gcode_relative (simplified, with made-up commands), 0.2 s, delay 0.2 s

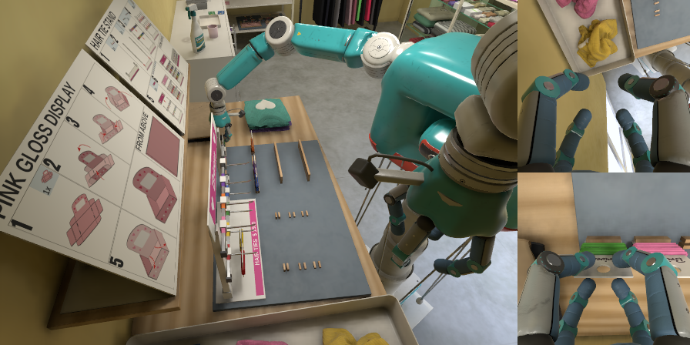R 364 -677 102, 0 0 -100, 96 27 0, 28, tips 0 -21 123, 21 0 123, 0 21 123, -21 0 123. L 503 141 552, 0 0 -100, 0 -100 0, 42, tips 0 28 123, 28 0 123, 0 -28 123, -28 0 123. Base. Camera 750 185 861, -37 -58 -72, -82 57 -3

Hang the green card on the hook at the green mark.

T1 G91 G1 X0.0 Y0.3 Z-3.3 A0.0 B0.0 C0.0 S19.1
T1 M100 (thumb) 0.0 0.9 0.4
T1 M100 (index) -1.0 0.0 0.4
T1 M100 (middle) 0.0 -1.1 0.4
T1 M100 (ring) 1.0 0.0 0.4
T2 G91 G1 X0.0 Y0.0 Z0.0 A0.0 B0.0 C0.0 S42.0
